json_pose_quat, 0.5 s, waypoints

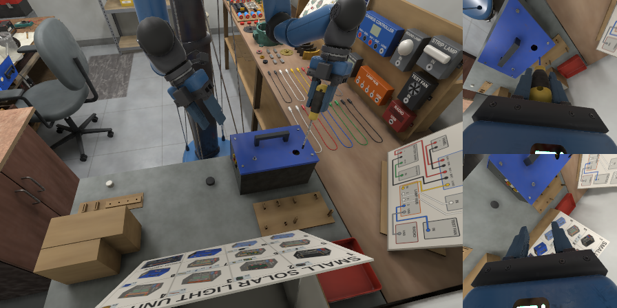R 478 -261 334, 48 25 -84, 68 50 54, 46. L 583 28 320, 18 -28 -94, 97 20 12, 33. Base. Camera 871 -472 726, -53 37 -76, 58 82 -1
{"right": {"position": [0.478, -0.261, 0.334], "rotation": [0.161, 0.441, 0.852, 0.232], "gripper": 0.046}, "left": {"position": [0.583, 0.028, 0.320], "rotation": [0.161, 0.631, 0.757, -0.054], "gripper": 0.033}, "base": [0.000, 0.000, 0.000]}

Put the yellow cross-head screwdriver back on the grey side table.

{"right": {"position": [0.481, -0.125, 0.364], "rotation": [-0.002, 0.517, 0.761, 0.391]}, "left": {"position": [0.509, 0.032, 0.315], "rotation": [0.424, 0.681, 0.591, -0.081], "gripper": 0.023}}
